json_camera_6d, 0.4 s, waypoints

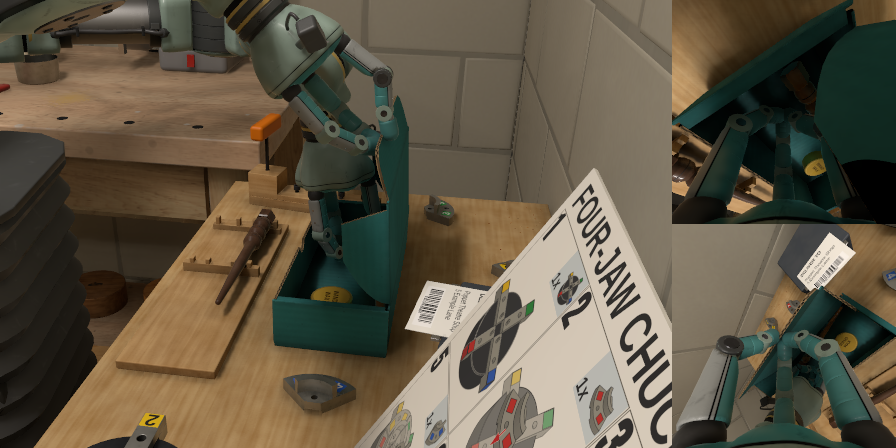R 38 -85 707, 68 70 21, -71 57 40, 1, tips 0 -14 146, 5 3 146, -4 4 146. L 15 34 890, 17 93 34, 97 -9 -22, 0, tips 0 5 147, 6 -3 145, -4 -4 145. Camera 430, 2 -90 -43
{"right": {"position": [0.038, -0.085, 0.707], "rotation": [-0.164, 0.424, -0.891, -0.714, 0.572, 0.404], "gripper": 0.001, "thumb": [0.000, -0.014, 0.146], "index": [0.005, 0.003, 0.146], "middle": [-0.004, 0.004, 0.146]}, "left": {"position": [0.015, 0.034, 0.890], "rotation": [0.169, -0.364, 0.916, 0.972, -0.094, -0.216], "gripper": 0.000, "thumb": [0.000, 0.005, 0.147], "index": [0.006, -0.003, 0.145], "middle": [-0.004, -0.004, 0.145]}}

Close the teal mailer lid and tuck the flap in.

{"right": {"position": [0.023, -0.068, 0.717], "rotation": [-0.164, 0.421, -0.892, -0.641, 0.642, 0.420], "gripper": 0.031, "thumb": [0.000, 0.012, 0.129], "index": [-0.024, -0.014, 0.117], "middle": [0.026, -0.015, 0.117]}, "left": {"position": [0.014, 0.046, 0.898], "rotation": [0.165, -0.368, 0.915, 0.975, -0.080, -0.208], "gripper": 0.036, "thumb": [0.000, -0.022, 0.127], "index": [-0.023, 0.013, 0.119], "middle": [0.025, 0.014, 0.118]}}
